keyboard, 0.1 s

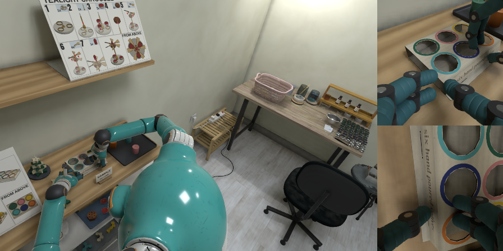R -316 976 869, -24 95 21, -74 -32 59, 23, tips 0 -19 144, 12 22 146, -12 21 146. L -388 951 759, -11 51 85, 99 0 13, 6, tips 0 12 145, 12 -11 147, -12 -11 147. Base. Camera 1807, 11 60 79, 98 -17 0

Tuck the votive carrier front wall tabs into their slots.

R> d2 f2 s1 k1 l1 x4 thumb 0 1 0 index 0 -1 0
